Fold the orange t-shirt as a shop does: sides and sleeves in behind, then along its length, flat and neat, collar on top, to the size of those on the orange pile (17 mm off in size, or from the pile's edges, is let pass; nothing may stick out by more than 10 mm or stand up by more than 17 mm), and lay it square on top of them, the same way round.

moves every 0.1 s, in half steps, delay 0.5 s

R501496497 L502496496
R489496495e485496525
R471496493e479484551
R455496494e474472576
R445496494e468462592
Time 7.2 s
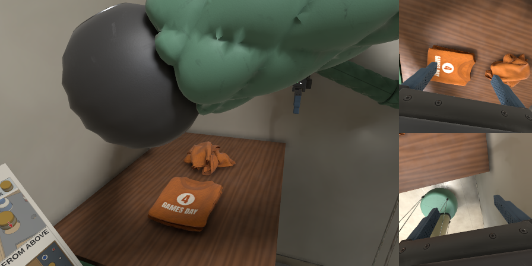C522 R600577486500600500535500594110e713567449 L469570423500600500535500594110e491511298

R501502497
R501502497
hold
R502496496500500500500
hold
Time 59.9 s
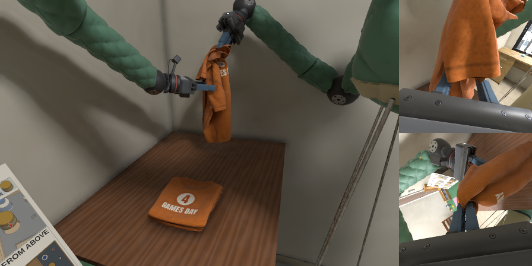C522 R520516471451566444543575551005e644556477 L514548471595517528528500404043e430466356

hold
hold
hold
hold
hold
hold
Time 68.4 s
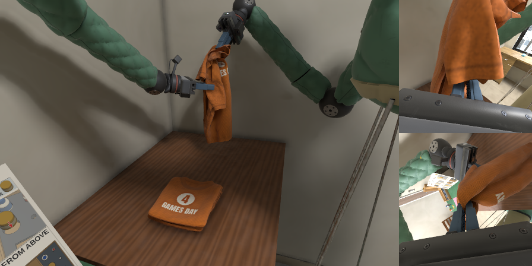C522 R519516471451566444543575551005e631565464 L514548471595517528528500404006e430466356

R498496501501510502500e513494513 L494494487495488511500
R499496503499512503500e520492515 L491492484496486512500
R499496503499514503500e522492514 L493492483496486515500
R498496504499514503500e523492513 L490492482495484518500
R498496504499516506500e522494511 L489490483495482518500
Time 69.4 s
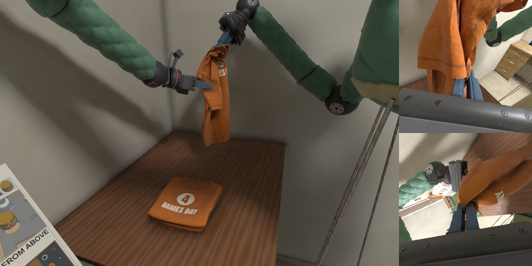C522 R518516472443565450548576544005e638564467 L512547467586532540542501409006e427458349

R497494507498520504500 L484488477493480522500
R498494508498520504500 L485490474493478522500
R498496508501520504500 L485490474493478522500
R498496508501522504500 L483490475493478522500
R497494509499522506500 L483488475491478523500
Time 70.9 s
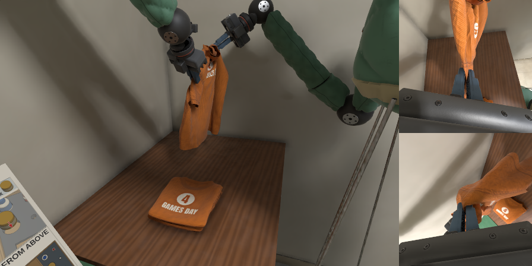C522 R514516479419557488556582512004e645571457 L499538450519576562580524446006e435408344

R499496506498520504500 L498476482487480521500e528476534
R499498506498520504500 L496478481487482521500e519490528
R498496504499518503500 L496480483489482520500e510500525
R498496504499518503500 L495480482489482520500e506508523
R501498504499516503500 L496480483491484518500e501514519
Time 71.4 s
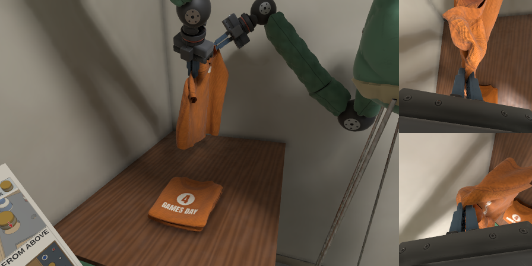C522 R513515481416554504555584501004e644574451 L496533445492584553584535458006e444393352

R501496504499516503500 L498480482491484516500e497518517
R501496504501516502500 L498482482491484516500e492524517
R501496504501516502500 L497482485491486516500e492530517
R502498506499514503500 L498484487493486515500e487534513
R501496504499512503500 L498484487492488513500e485536510
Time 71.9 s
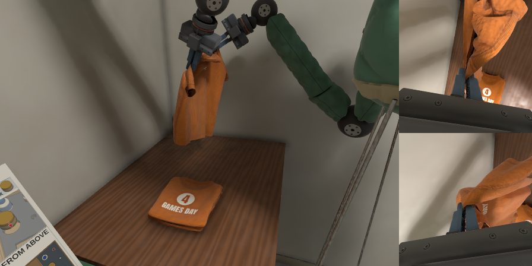C522 R513515483417552518551585490004e640578445 L495527441468586540582547468005e449390358

R502496503501508502500 L499490491496492508500e490524507
Le496512505
hold
L502496496
hold
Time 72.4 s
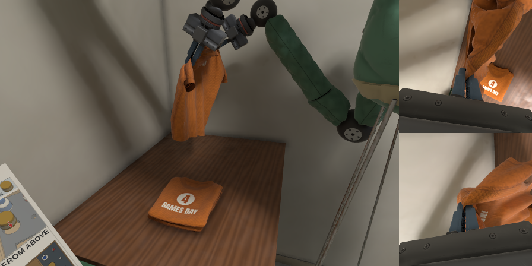C522 R512515485419550529548586483004e637580440 L494523437451583529579555475005e447395361

hold
hold
hold
hold
hold
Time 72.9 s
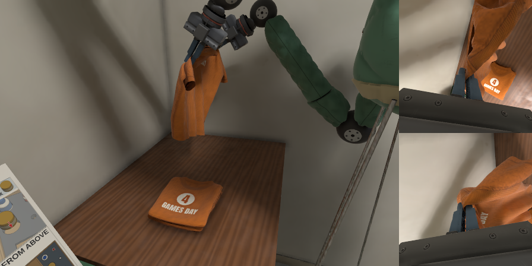C522 R512515485419550530547587482004e637580438 L494522437449582527579557476005e446398361

hold
hold
hold
hold
hold
hold
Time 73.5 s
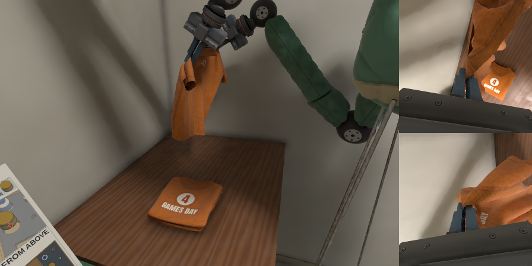C522 R512515485419550530547587482004e637580438 L494522437449582527579557476005e446398361

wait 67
R502496503 L499498498
R492498513 L491500508499500503500e481530496
R483500524 L480502521501500504500e467554491
R476502529 L474504525501500504500e466564489
R473502531 L470502528501498504500e473558492
R472504534501502502500 L470502530502498506500e483542500
R475502534 L471502532503500505500e497524509
R474500537 L471500532503500508500e498516511
R473502538501500502500 L470500535503500508500e490534507
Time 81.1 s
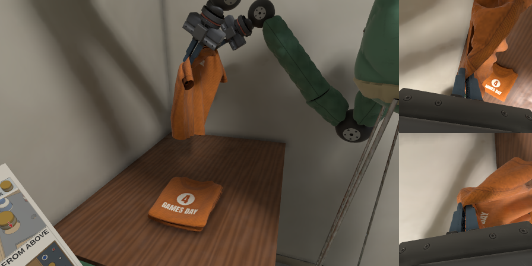C522 R511515486419550530547587482004e635579440 L493522439448581527578558476005e443403360

R471504539 L470504535502500506500e482552502
R468502541502502503500 L466504538502498506500e488542508
R465504541 L461502539503498508500e499526516
R466504543 L463502538503500508500e505512518
R466502543 L464502539505500507500e506512520
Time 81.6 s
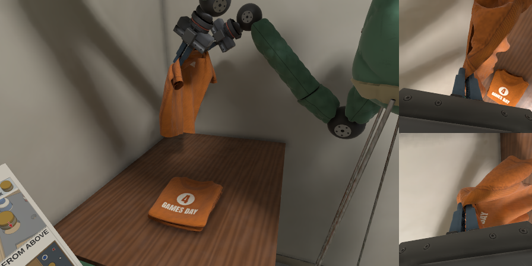C522 R501517496419550531546587482004e630577443 L483524448444578528575562477005e439411360

R467504544501500502500 L463502542505498507500e506514523
R466506545 L463506542502500506500
R466512543 L464510539502500506500
R473528528 L471528525e488564511
R480546514501502497500 L476548511e482582505
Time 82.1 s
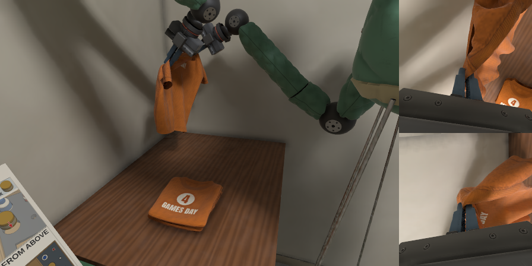C522 R492519507418548531545588483004e624574447 L474525459440574529572566478005e438418361

R483558507 L478560503501500502500
R486558505499500496500 L484560501
R503558501499500496500 L501558497
R522556497498500494500 L519554492e508544529
R536558492498502494500 L531554489e509544530
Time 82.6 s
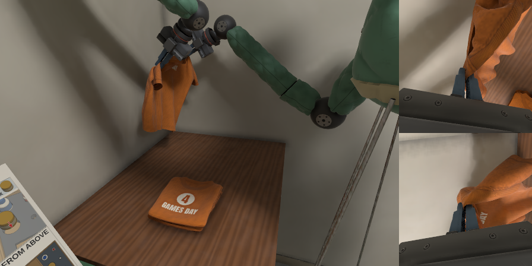C522 R482524517418548531545588483004e618571451 L465529470436571530569570480005e437424365

R538554491498502494500 L536554485e510546532
R538558488498500494500e533512492 L536554485e507558524
R537556487498500494500e533514495 L536556485e500584510
R540556487497500492500e513506498 L536556482e500582507
R541550486497500492500e534508489 L538550481
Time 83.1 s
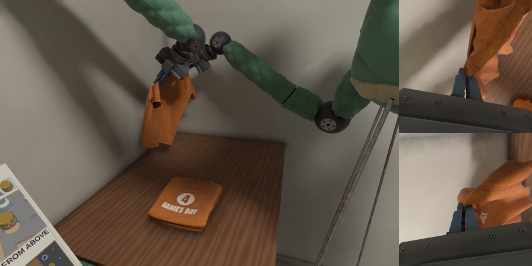C522 R480541517420552530549586482004e621574446 L462545470436571531568570481005e436437367

R548550484498502494500 L545546481499500498500
R554548483499502496500 L551544479
R554544483500500493500 L553544478498500497500
R552544484500500493500 L550544481
R552544484498500494500 L549546479499500496500e516540523
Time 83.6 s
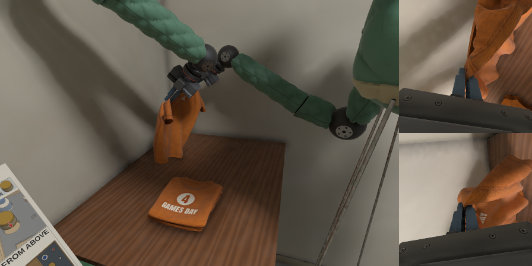C522 R490556514423557529554582480004e632578442 L472560466436571530568570480005e436452371

R551546482498500494500 L547546477
R551546482497500492500 L549544479499500498500
R549542483497500492500 L547542480499500498500
R552544484498502494500e543496488 L547546477499500496500
R551544482498502494500e544496487 L547544477499500496500
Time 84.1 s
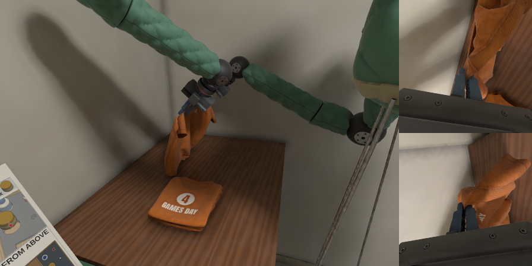C522 R503569509427562528558579478004e645582435 L485573462438572530570569479005e440463376

R551542482498500494500e539498486 L547542477498500497500
R549544483500500493500 L546544478
R549542483500500493500 L547542480499500498500
R546538483497500492500 L544540479499500496500e521536517
R548538482497500492500 L546538478498500494500
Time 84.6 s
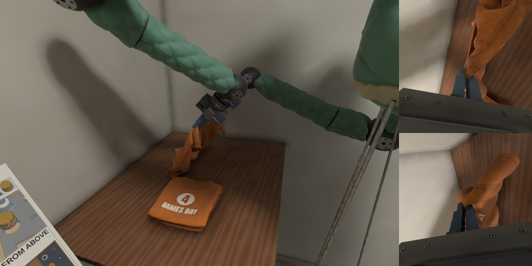C522 R516582505430567526562575476004e659584430 L497585457440574529572566479005e444474382

R548536482499500491500 L546536478
R546534483499500491500 L545534477499500496500
R546532483498502489500 L545532477498500494500
R546532483496502491500 L544532479498500494500e521530513
R545532484497500492500 L542532481e521530513
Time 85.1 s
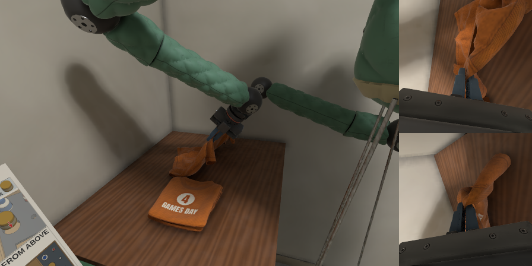C522 R528594500434571525566570475004e671584424 L510596452442576529573564478005e450485386

R544532487499500491500 L541530482498500497500e521534510
R544532487499500491500 L541530482497500495500e521536505
R540528485499500491500 L538528481498500494500e518530505
R540526485499500491500 L535526481
R539526486497500492500 L535524481498502494500
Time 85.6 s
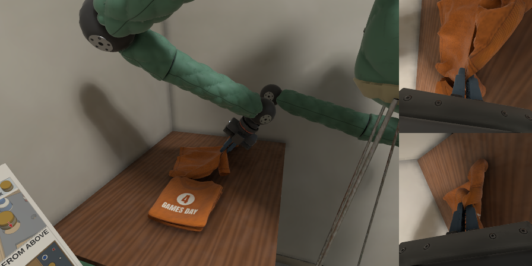C522 R539603495439576523571565473004e681583419 L521605448445579527576561477005e455495389

R537524487497500492500 L536522482497502492500
R535522488498500489500 L534522482497500492500
R534522489498500489500e516492509 L532522483497500492500
R531520489499500491500 L529518485498500494500
R529518490500500493500 L527516486498500494500
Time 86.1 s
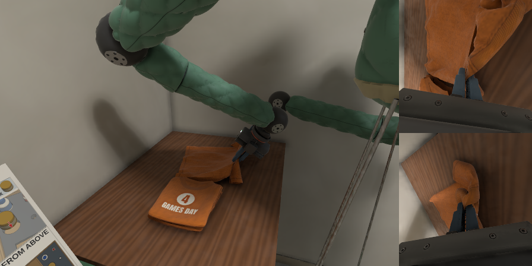C522 R552613491445581521576558471004e690582415 L533614443449582526578557476005e461504392

R520510494499500496500 L517510489
L505502494499500498500
L499500496e501494504
hold
hold
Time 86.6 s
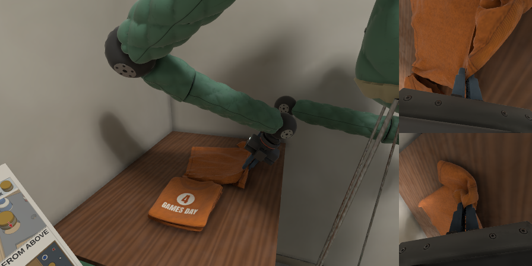C522 R560619488451585518580552470004e696579414 L542620440454585525581552474005e465510391

hold
hold
hold
hold
hold
